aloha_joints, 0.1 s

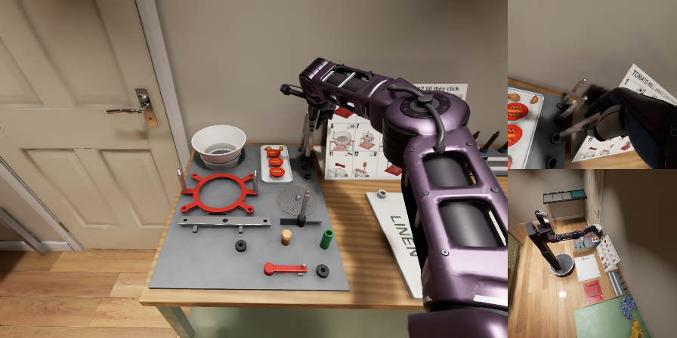R joints 104 32 -117 47 78 -66 65, 679 -344 173, 0 0 -100, 70 -71 0, 6, tips 13 31 105, 20 51 105, 5 48 105, -8 34 52, -17 33 47. Torso joints 662. Base. Head -14 41. Camera 134 -23 532, 73 -18 -66, -24 -97 0
[1.814, 0.566, -2.034, 0.824, 1.363, -1.153, 1.142, 0.08, 0.013, 0.031, 0.105, 0.020, 0.051, 0.105, 0.005, 0.048, 0.105, -0.008, 0.034, 0.052, -0.017, 0.033, 0.047, 0.662, 0.000, 0.000, 0.000, -0.244, 0.715]

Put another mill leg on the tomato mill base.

[1.883, 0.574, -1.998, 0.792, 1.379, -1.229, 1.063, 0.00, 0.014, 0.043, 0.100, 0.019, 0.045, 0.103, 0.004, 0.042, 0.103, -0.008, 0.034, 0.050, -0.017, 0.033, 0.045, 0.662, 0.000, 0.000, 0.000, -0.243, 0.715]
